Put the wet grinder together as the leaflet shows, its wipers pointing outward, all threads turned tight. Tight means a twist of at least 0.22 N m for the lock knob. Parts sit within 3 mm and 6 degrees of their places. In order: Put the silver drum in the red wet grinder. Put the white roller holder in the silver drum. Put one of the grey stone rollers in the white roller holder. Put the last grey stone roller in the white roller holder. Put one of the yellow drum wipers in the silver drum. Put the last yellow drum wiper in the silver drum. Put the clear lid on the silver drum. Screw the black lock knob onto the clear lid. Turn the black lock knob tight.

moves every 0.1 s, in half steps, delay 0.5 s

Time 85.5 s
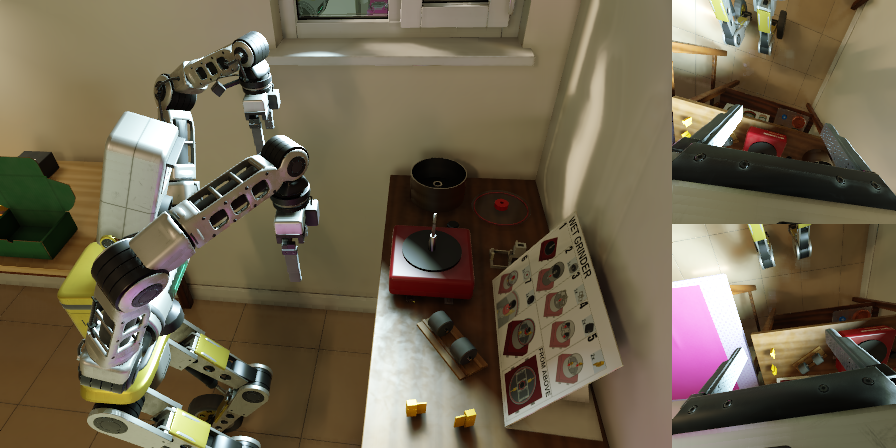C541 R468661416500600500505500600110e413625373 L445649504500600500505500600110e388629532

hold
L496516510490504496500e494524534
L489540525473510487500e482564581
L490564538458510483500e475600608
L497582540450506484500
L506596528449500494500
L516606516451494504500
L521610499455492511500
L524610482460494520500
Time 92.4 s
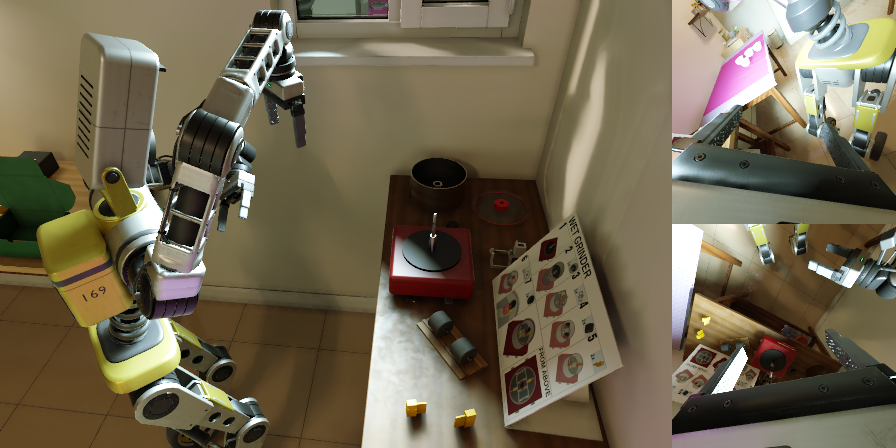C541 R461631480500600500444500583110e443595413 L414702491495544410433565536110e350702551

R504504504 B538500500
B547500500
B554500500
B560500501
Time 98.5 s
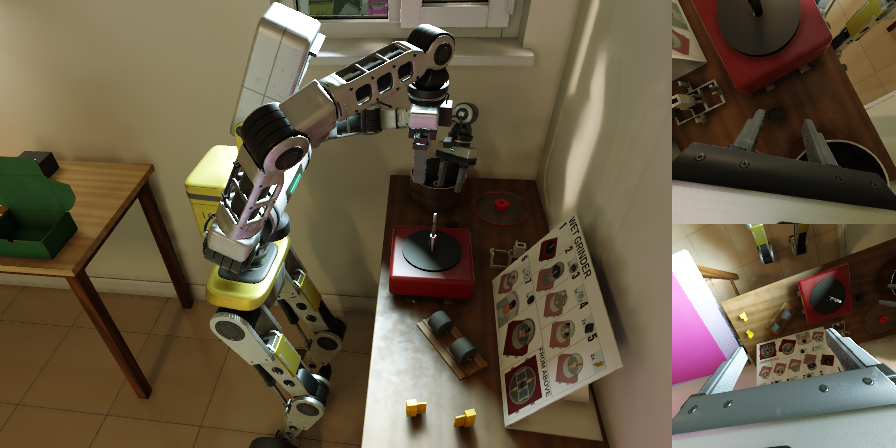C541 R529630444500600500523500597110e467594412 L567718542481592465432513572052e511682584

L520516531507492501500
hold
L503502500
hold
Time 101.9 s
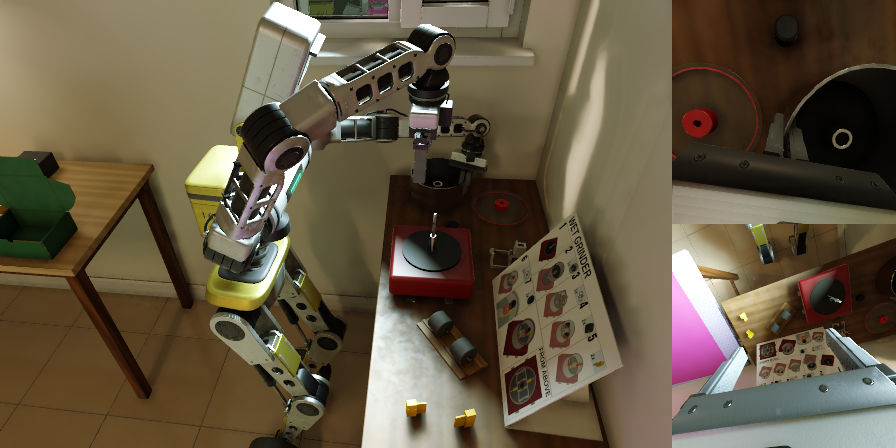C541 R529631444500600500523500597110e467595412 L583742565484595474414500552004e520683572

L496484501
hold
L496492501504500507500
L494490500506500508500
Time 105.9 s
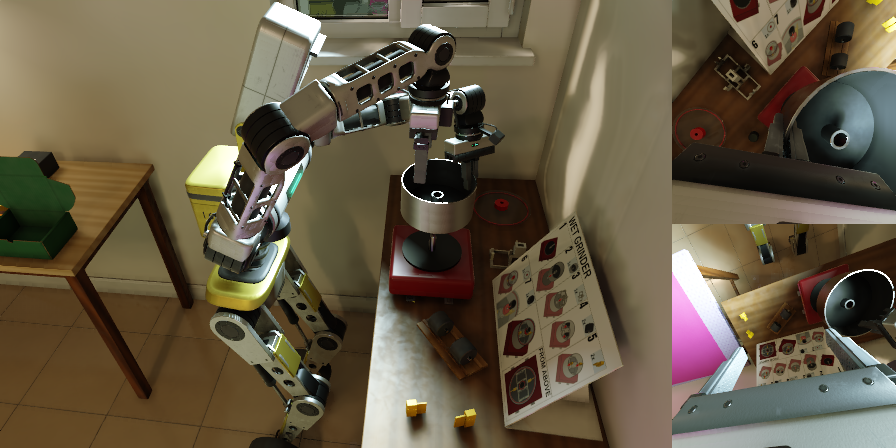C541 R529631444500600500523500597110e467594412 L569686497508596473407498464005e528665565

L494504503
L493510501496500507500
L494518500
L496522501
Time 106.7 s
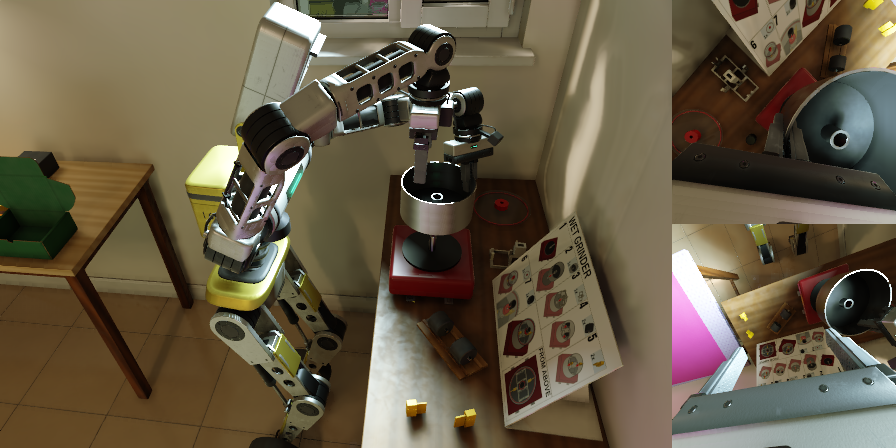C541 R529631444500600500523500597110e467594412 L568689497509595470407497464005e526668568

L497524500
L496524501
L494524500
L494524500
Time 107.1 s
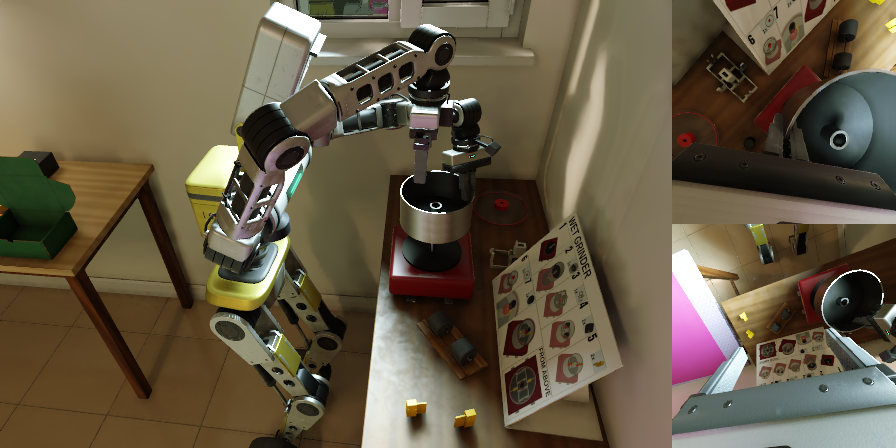C541 R529631444500600500523500597110e467594412 L568696497509595470407497464005e525671569

L496524501
L496524501
L496524501497500508500
L496524501
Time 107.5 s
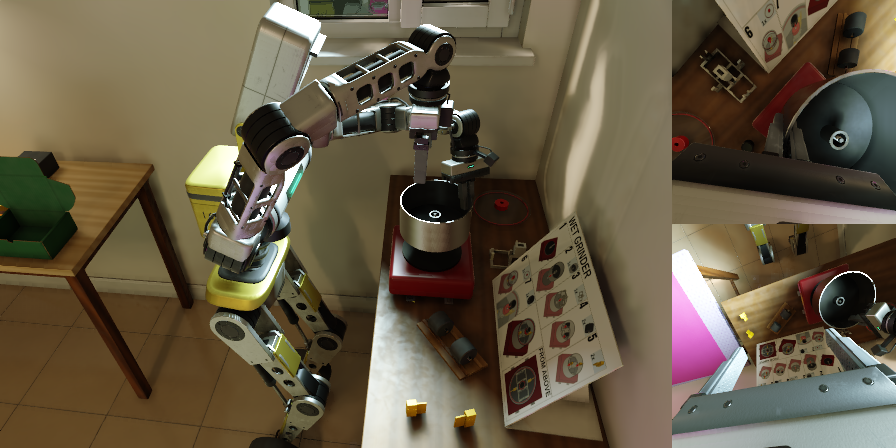C541 R529631444500600500523500597110e467594412 L568704497509595470407497463005e524674570

L497522500
L496522501
L494520500
L494516500
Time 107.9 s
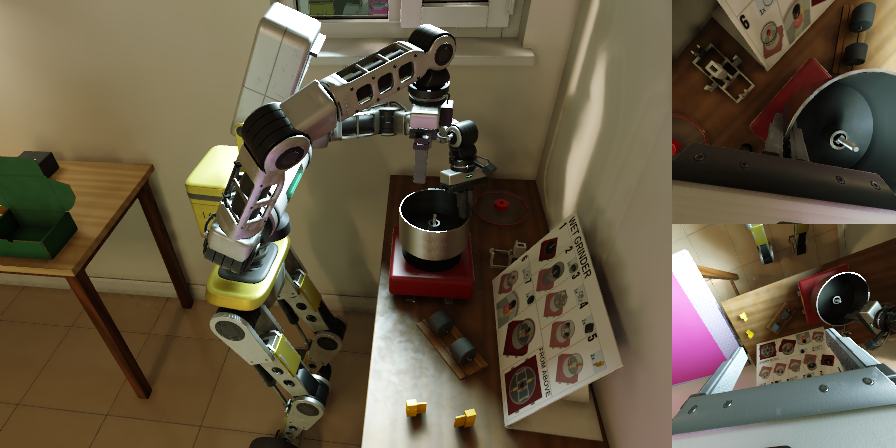C541 R529631444500600500523500597110e467594412 L568710497509595469407497463005e523676570

L496508499
L496500499
hold
hold
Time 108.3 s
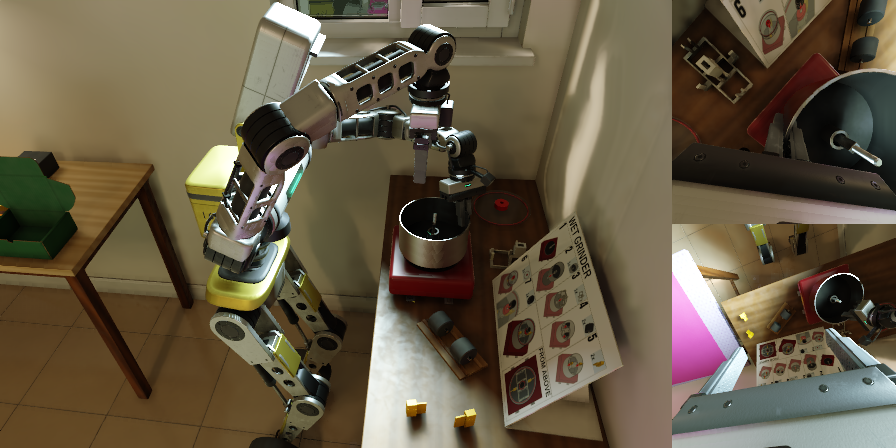C541 R529631444500600500523500597110e467594412 L568718497508595469407496463005e522680571

L499492501497500508500
hold
hold
hold
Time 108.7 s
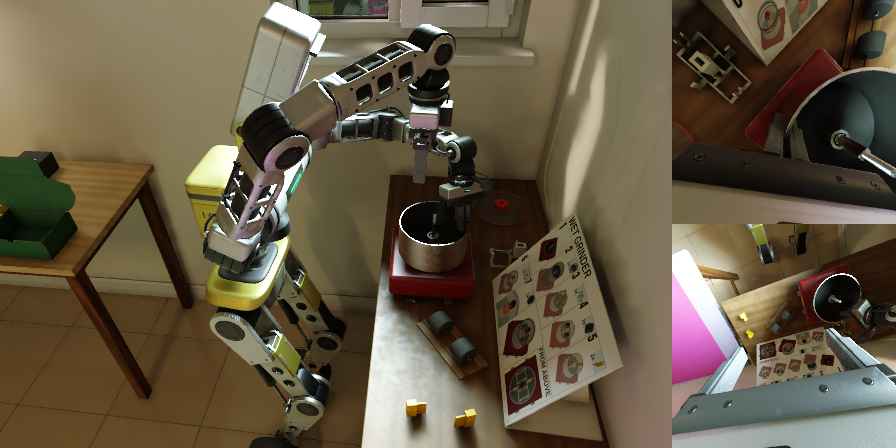C541 R529630444500600500523500597110e467594412 L568720497508595470407496464005e522680570

L499492501497500508500
hold
hold
hold
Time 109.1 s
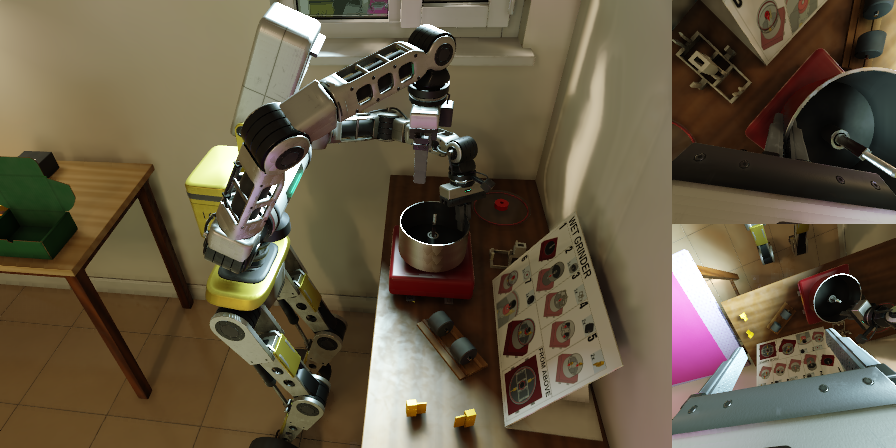C541 R529631444500600500523500597110e467594412 L568720497507595470407496464005e522680570

hold
L499500499501500499530
hold
L497500500
hold
L497494500497500503500
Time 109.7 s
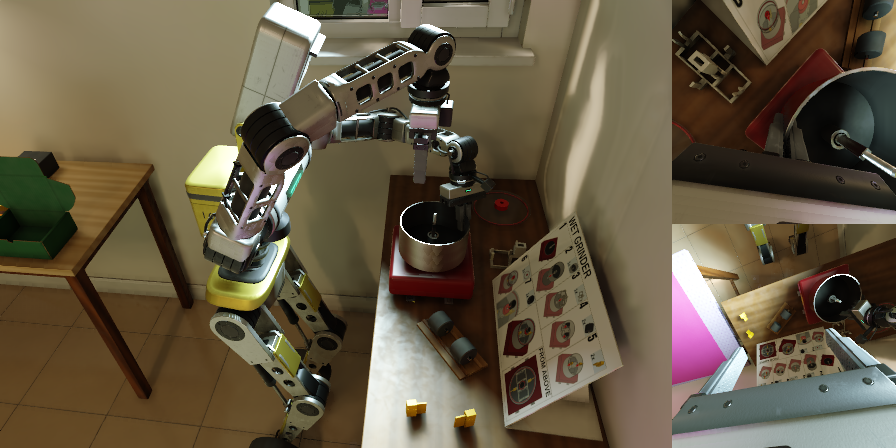C541 R529631444500600500523500597110e467594412 L569720497506595470407495464005e522680570

L496476501496500499500
L496456501
L497440500
L510436499501494501503
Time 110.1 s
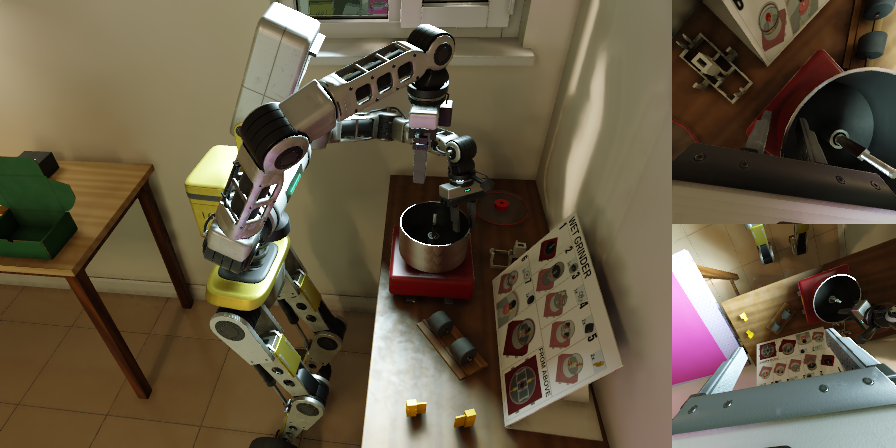C541 R529631444500600500523500597110e467594412 L568720497508595471407496464035e522680570

L527444501501482504500
L551468503501464504508
L578498501503446506500
L595530501504436504505
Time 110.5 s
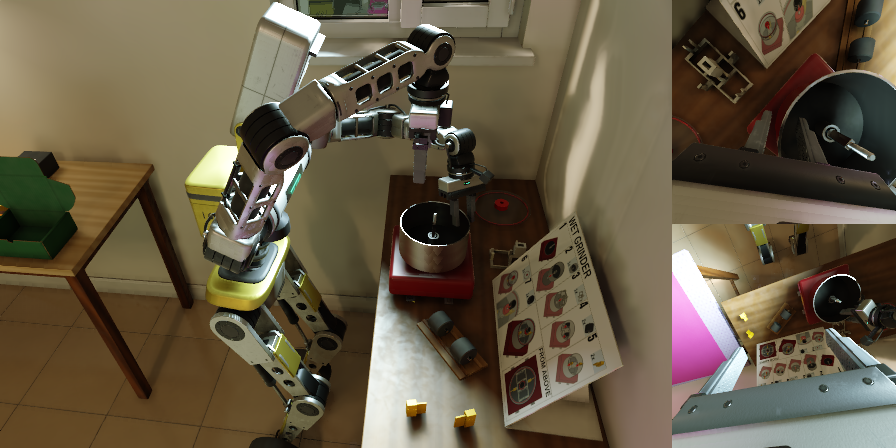C541 R529630444500600500523500597110e467594412 L568713497509595469407497464035e522678571

L602556500506432500500
L596576500506432497504
L585588500504434493500
L569588501504444490500
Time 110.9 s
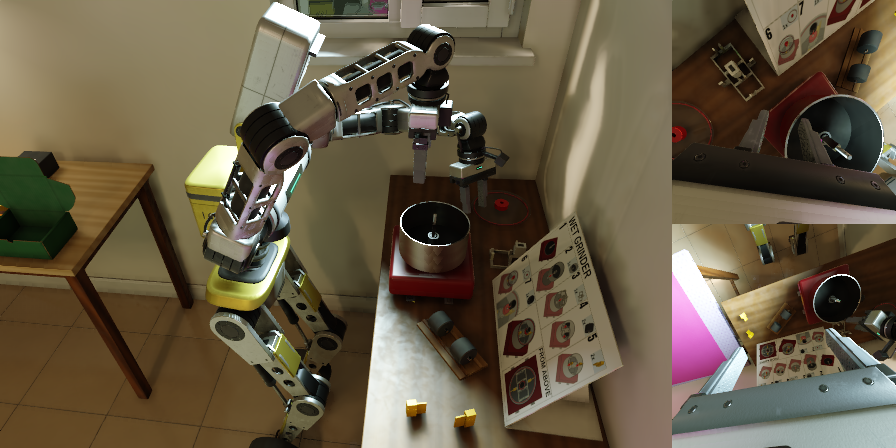C541 R528630444500600500523500597110e467594412 L576704497512595472416494446043e525673567

L552580501503458492500
L533558501501474493500
L516528501501490496500
hold
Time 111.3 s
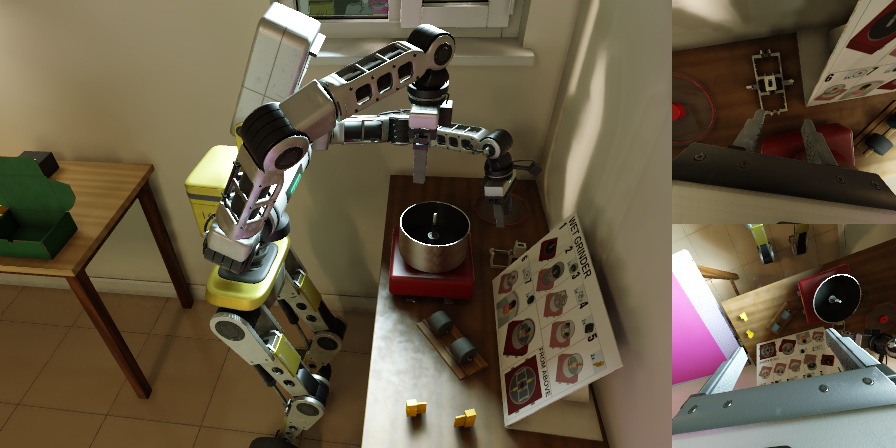C541 R529630444500600500523500597110e467594412 L599719497524596486459497409052e531676551

hold
hold
L504514499500498500500
L508528497500496500500
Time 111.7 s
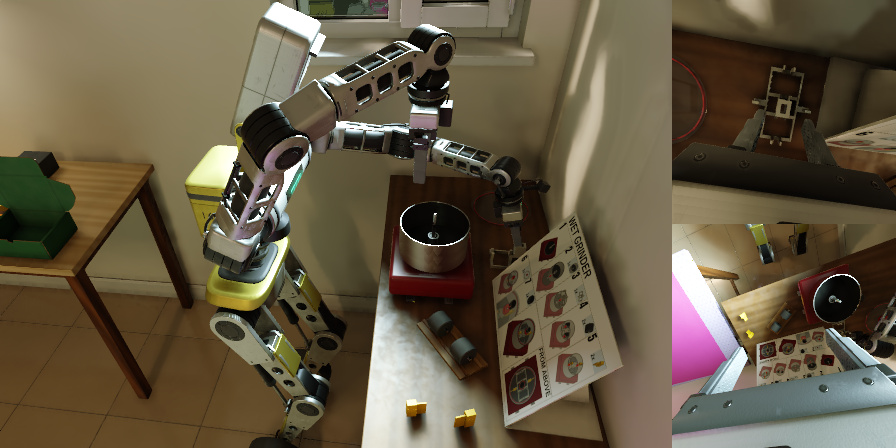C541 R529630444500600500523500597110e467594412 L607731497530595493479499402052e532679543

L511538497
L513542499501498499500
L511538497
L510530499
L506516497
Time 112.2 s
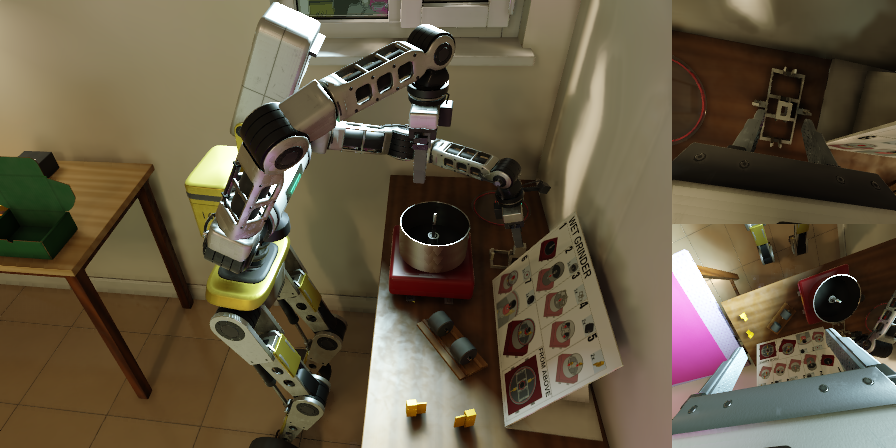C541 R528630444500600500523500597110e467594412 L608733497530595493480500402052e532680541

L501506499
L500500500
L500500500500500500460
L500500500500500500460
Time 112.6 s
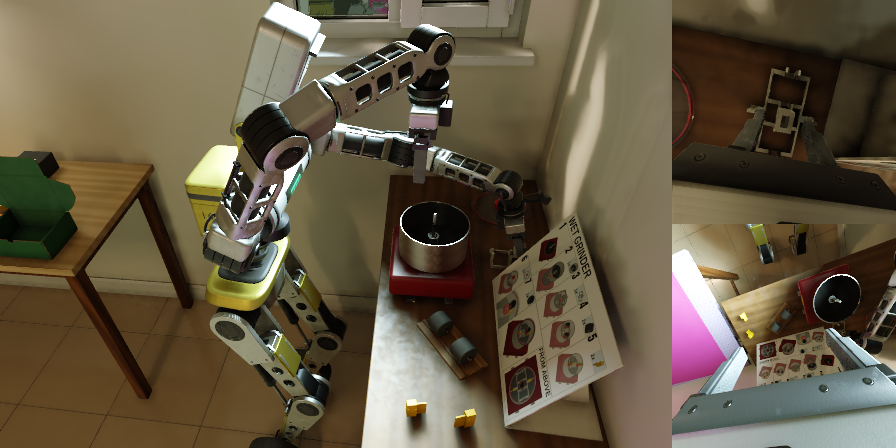C541 R529630444500600500523500597110e467594412 L610741497530595494481500402052e532682537

L500500500500500500460
hold
L500498500
L500490500
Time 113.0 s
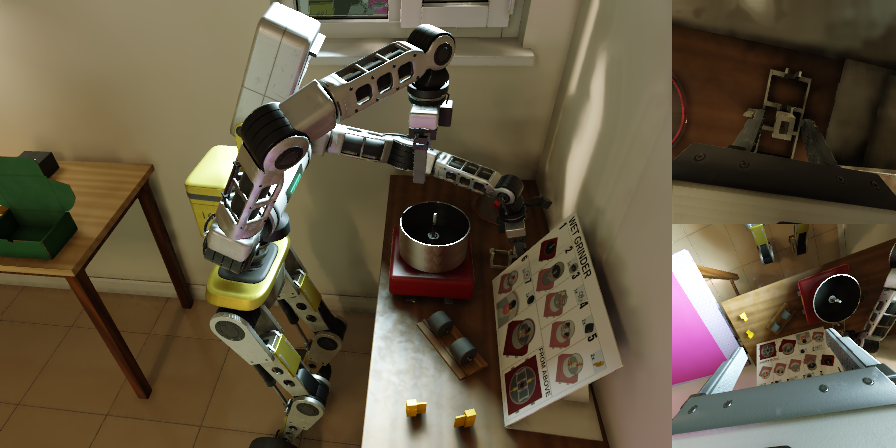C541 R529630444500600500523500597110e467594412 L611743497531595494481500402052e531683535

L500478500
L500470500
L500466500
L500470500
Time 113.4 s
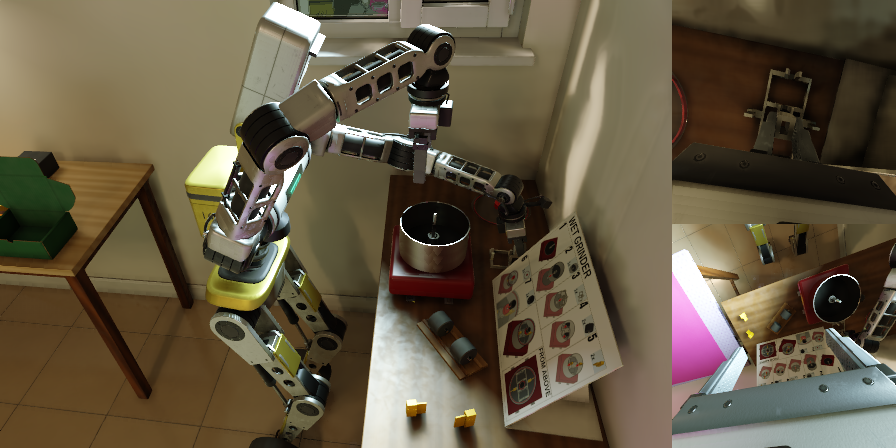C541 R529630444500600500523500597110e467594412 L611743497531595494481500402022e531683535

L500476500
L500486500
hold
hold
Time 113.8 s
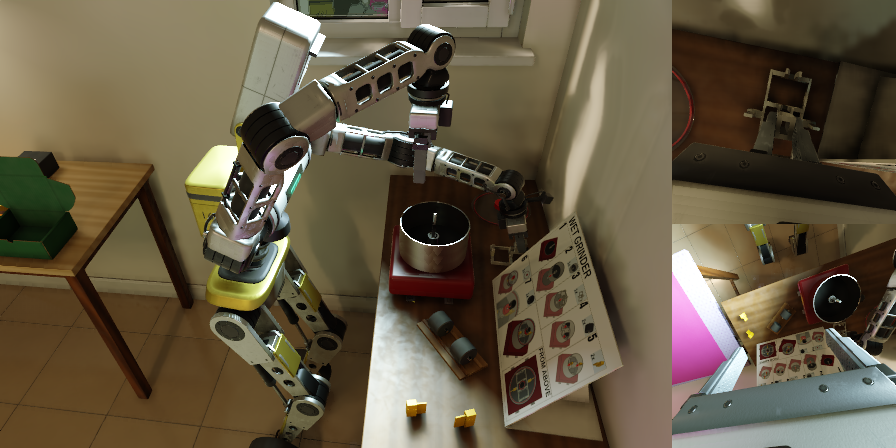C541 R529630444500600500523500597110e467594412 L611738496531595494481500402022e532681536

L496470501500508500500
L490438504501518501500
L482414513503532503500
L472406520503542506500
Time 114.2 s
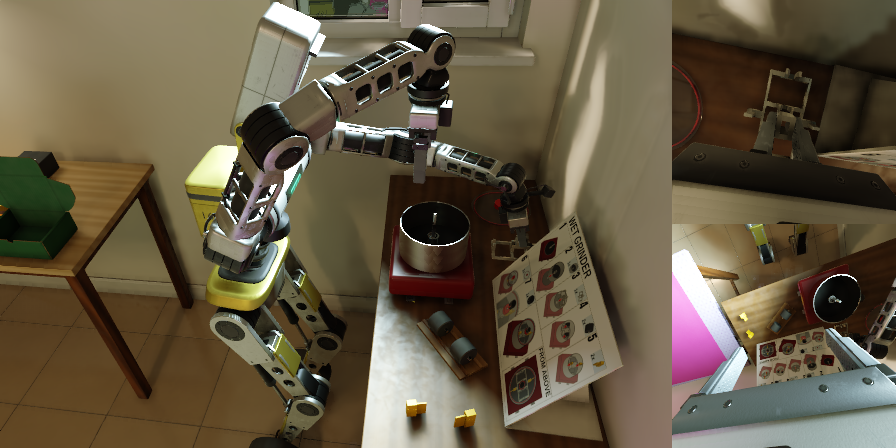C541 R529630444500600500523500597110e467594412 L610734497531595494481500402022e532679538

L459404521503552506500
L446406517503558506500
L436410501500556506500
L426414486499554507500
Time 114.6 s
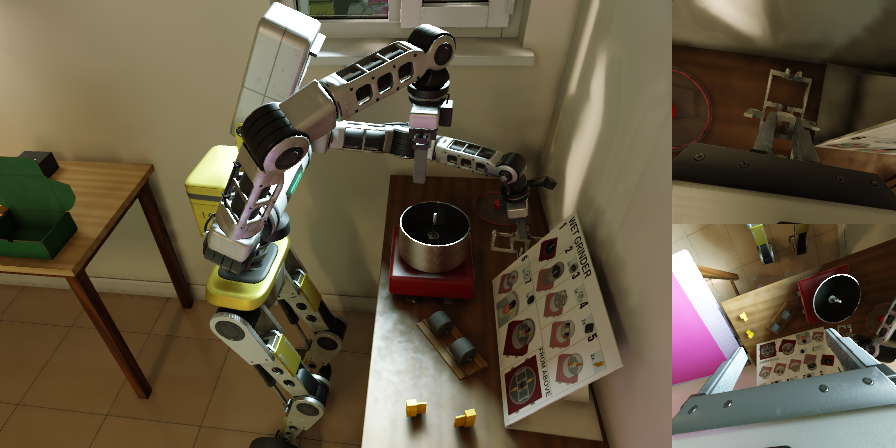C541 R529630444500600500523500597110e467594412 L608723498529595491468501405022e533675543

L418426475499552507500
L412436466499550504500
L404448466497550503500
L397456470496552501500
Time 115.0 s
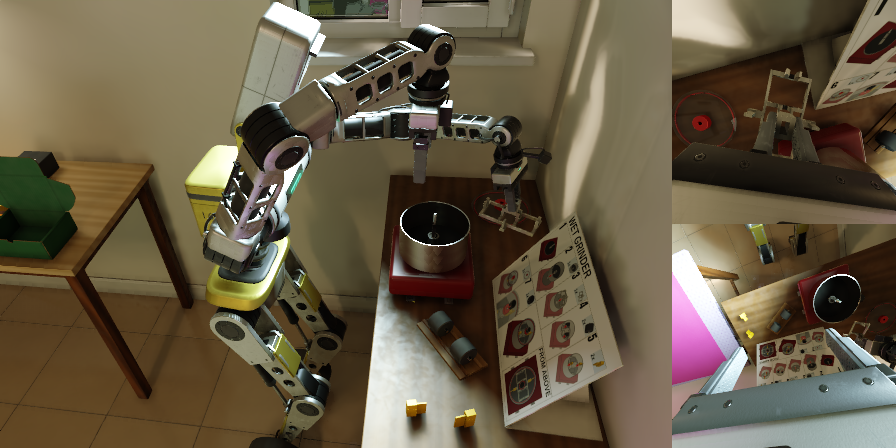C541 R529630444500600500523500597110e467594412 L599704501522596484437501423022e532669552

L390470477496558501500
L388484485496560499500e486500534
L400506490496554499500e484502535
L414526493496546499500
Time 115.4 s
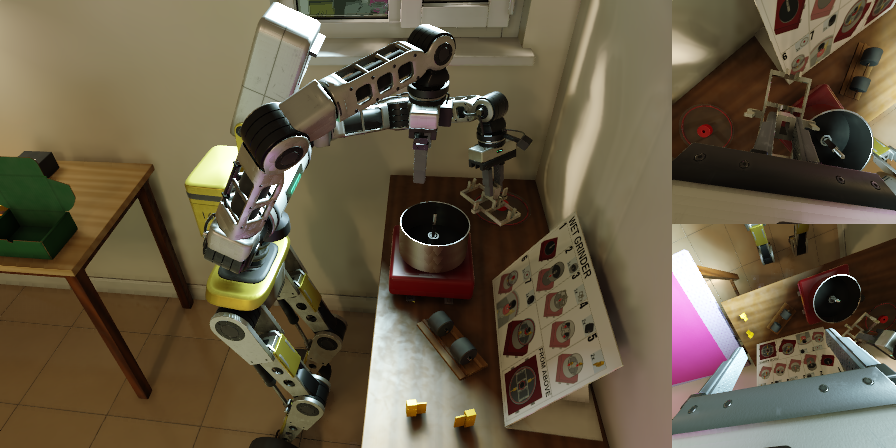C541 R529630444500600500523500597110e467594412 L581689495511597476412499452022e531664557

L442542496497532500500
L469546497497518500500
L487540499499508501500
L496530499
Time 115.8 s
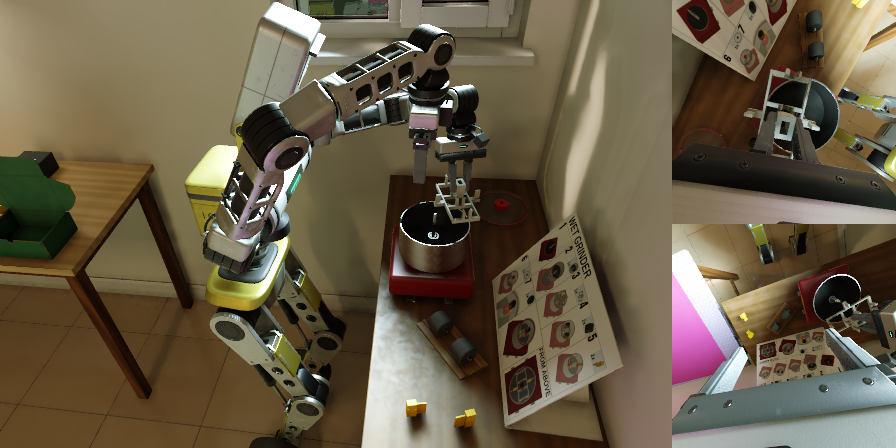C541 R528630444500600500523500597110e467594412 L555684491501596471400500497022e528664565

L500516500
hold
L500500500
hold
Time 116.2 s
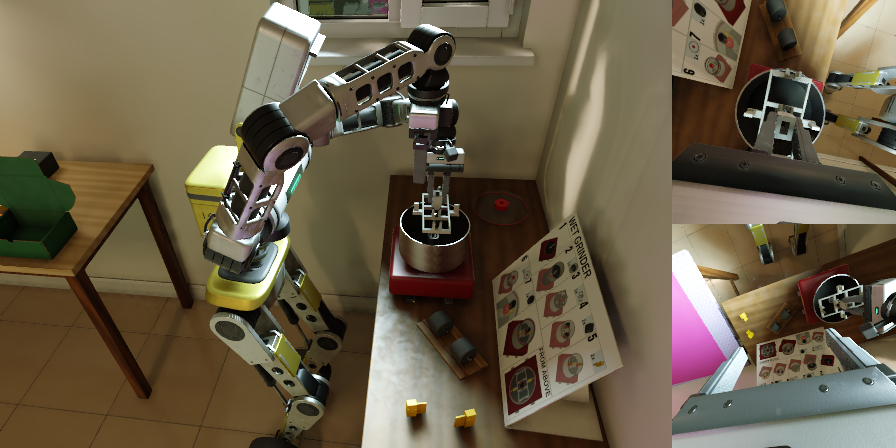C541 R529630444500600500523500597110e467595412 L547692490496595469401500514022e526668569

hold
L500502500
L500506500
L501510501
L501510501
L500510500
L500510500
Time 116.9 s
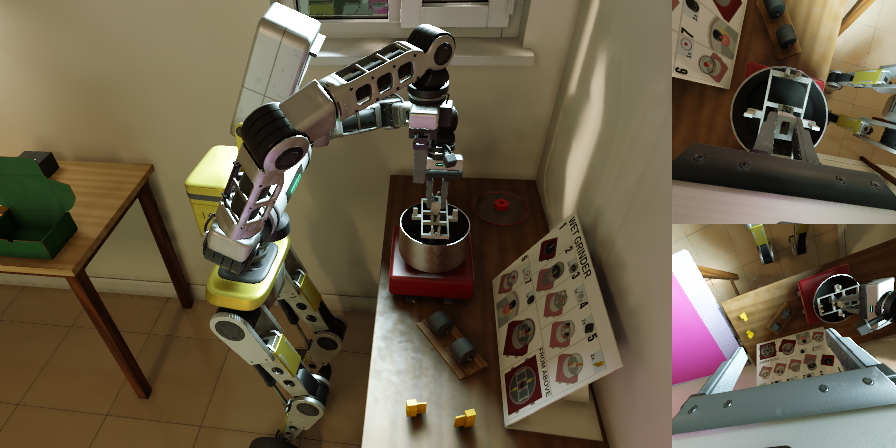C541 R529630444500600500523500597110e467595412 L547695490496595469401500514022e525670569

L500510500
L500512500
L500512500
L500510500
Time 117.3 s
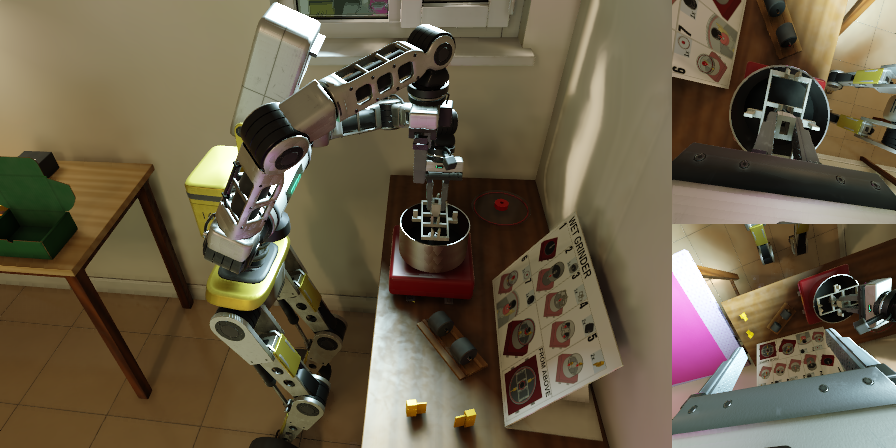C541 R529630444500600500523500597110e467595412 L547697490496595469401500514022e524671570

L500510500
L500510500
L500510500
L500510500
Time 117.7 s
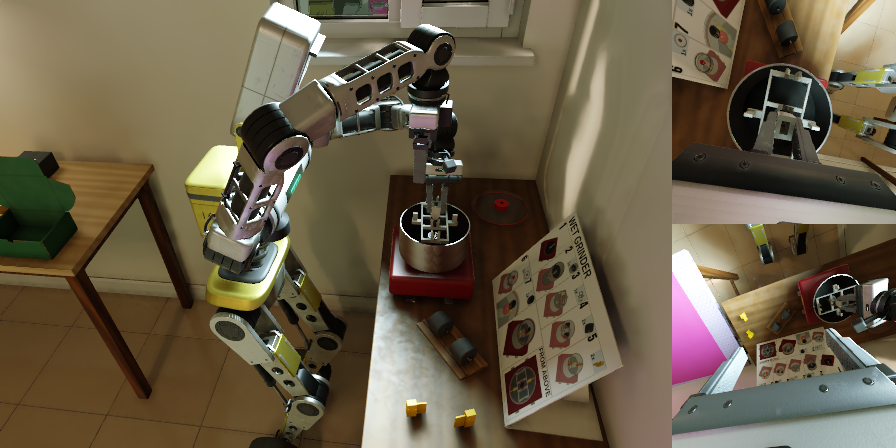C541 R529630444500600500523500597110e467595412 L547700490496595469401500514022e524672570

L500512500
L500512500
L500510500
L500508500
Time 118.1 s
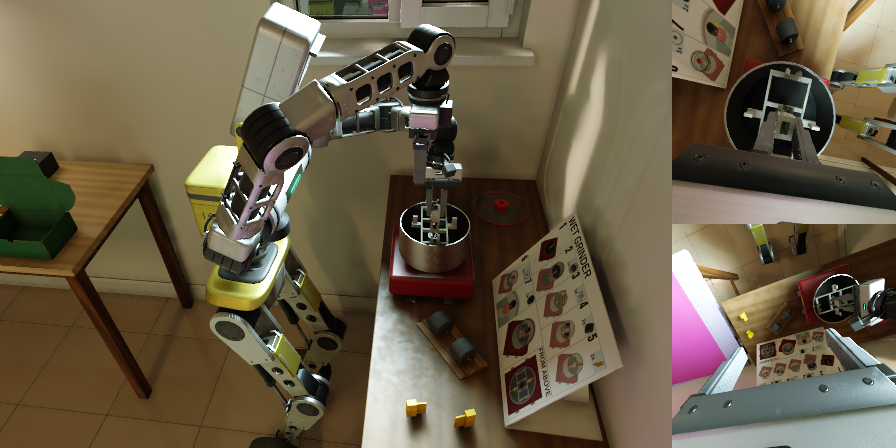C541 R529630444500600500523500597110e467595412 L547702490496595469401500514022e524673570

L500508500
L500508500
hold
hold
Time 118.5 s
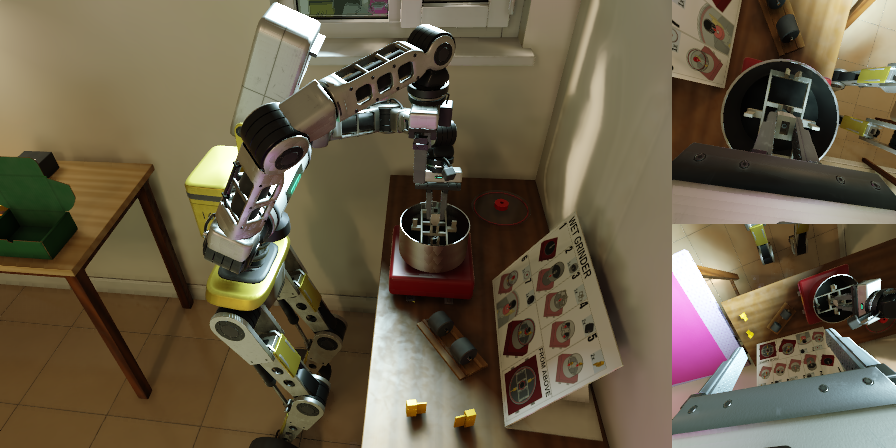C541 R529630444500600500523500597110e467595412 L547705490496595469401500514022e523674571

hold
R483522494501498499500e490502467 L500506500
R466546492503496497500e482508434 L500516500
R453568487503494497500e483520412 L499522499
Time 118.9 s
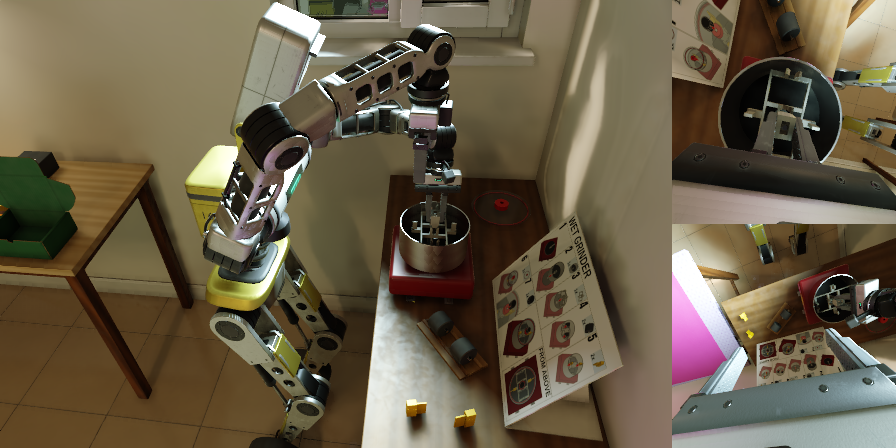C541 R529630444500600500523500597110e467595412 L547706490496595469401500514022e523675571

R446586492503494497500e491534407 L499524499
R442594496503494497500e490536419 L500526500
R439594499501494499500e483526443 L500526500
R435592503499496501500e483514463 L500522500
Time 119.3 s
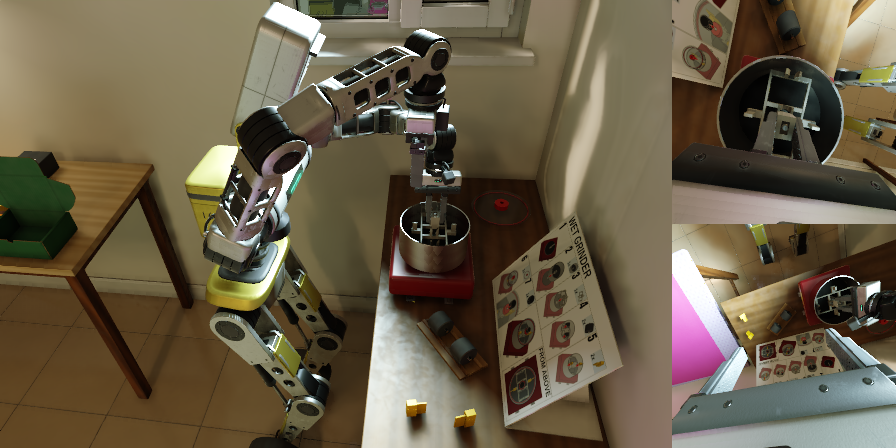C541 R525635443501600501522499598110e464595405 L547708490496595469401500514022e523676571

R434590507499496504500e487508479 L500518500500502500523
R443578509497496506500e493504490 L500510500
R453560507e499502499 L500504500
R472532506497500503500
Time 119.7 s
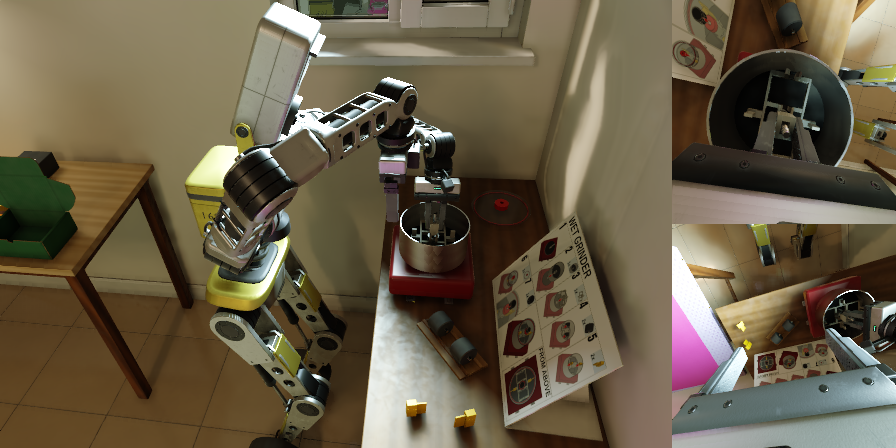C541 R514653442503600503518497598110e463601391 L547713490496595469401500514022e522677572

hold
R500500500
L500498500
L500482500
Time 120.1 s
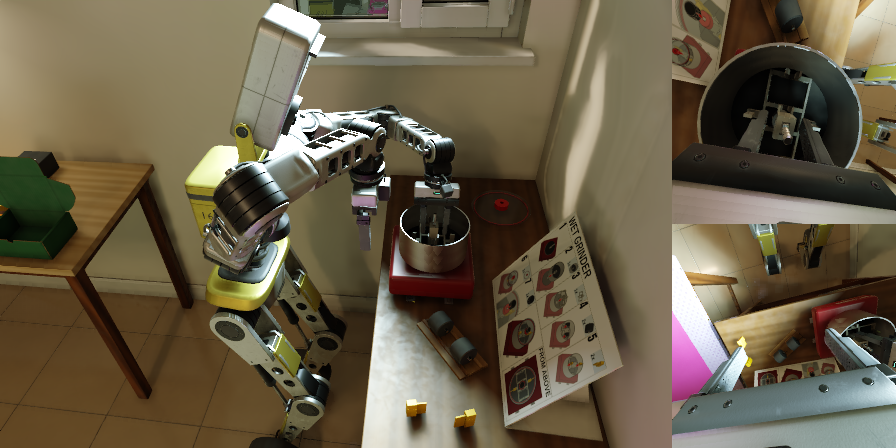C541 R500672444501600501515499599110e460603385 L547716490495595469401500515045e521679572

L500464500
L500448500
L499440496500498500503
L499440482501494501500
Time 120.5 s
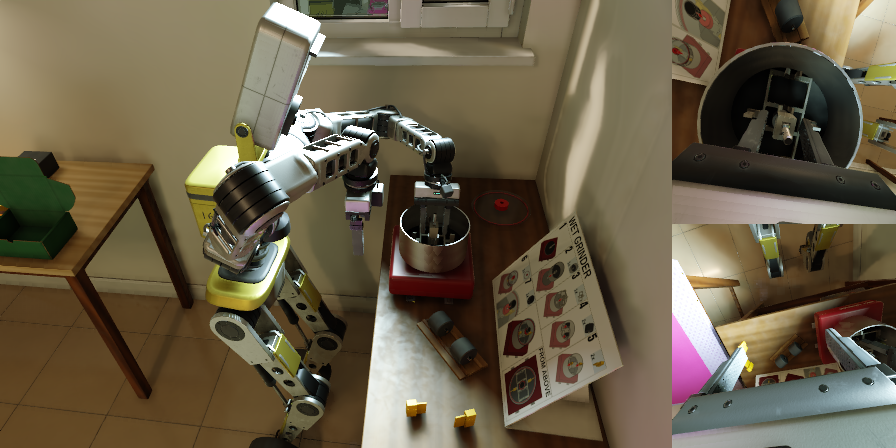C541 R499674444500600500515500599110e460603386 L547716490495595469401500515045e521679572

L494446463506490503506
L491464438508486506500
L487486417511480508505
L487508405514478506500
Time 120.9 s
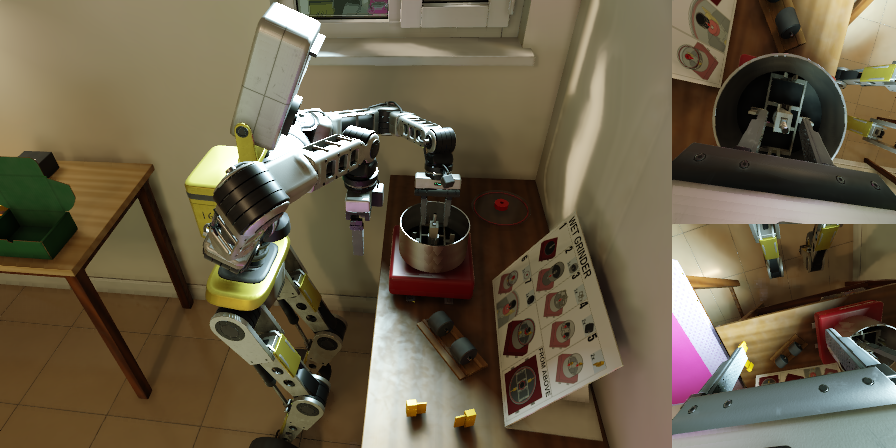C541 R499674444500600500515500599110e460603386 L547706490496595469401500514046e523675571

L493526402516478504506
L498542405516480504500
L503554409516480501506
L506566418516476499500
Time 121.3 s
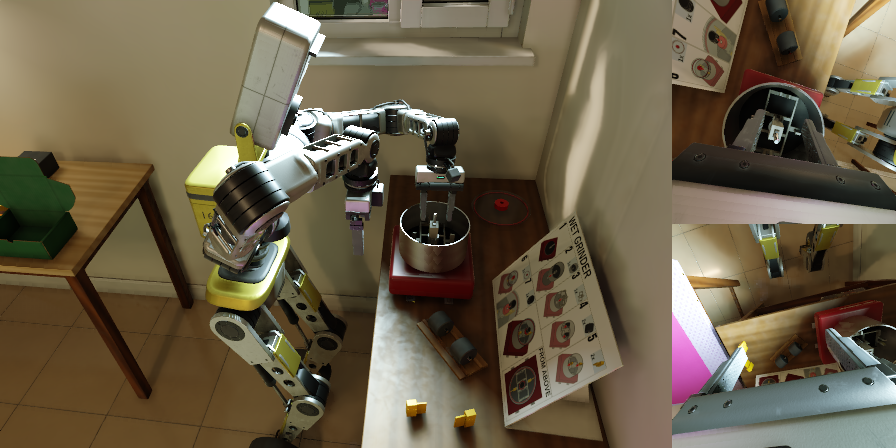C541 R499674444500600500515500599110e460603386 L546698480495596473400496505057e528671562

L507574425516472496504
L506582435516470496500
L504584445513470496500
L503580460507474496500
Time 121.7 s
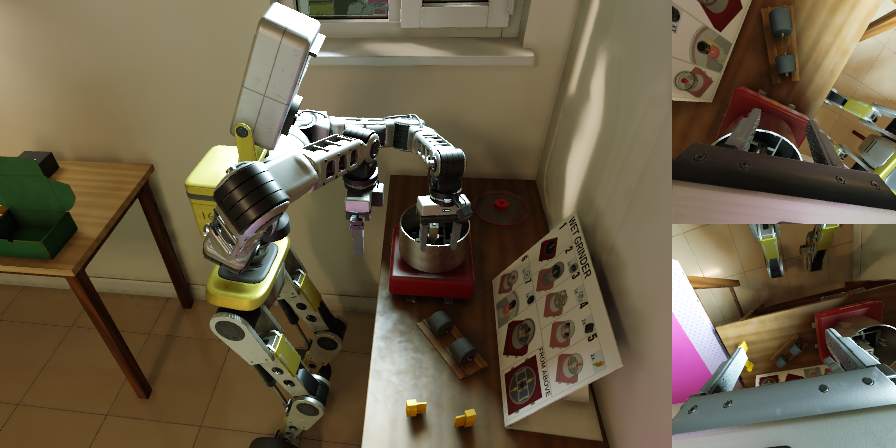C541 R499674444500600500515500599110e460603386 L544705459494599485401493488069e534670538

L501568476504482496500
L501540490
L501512496500498500500
hold
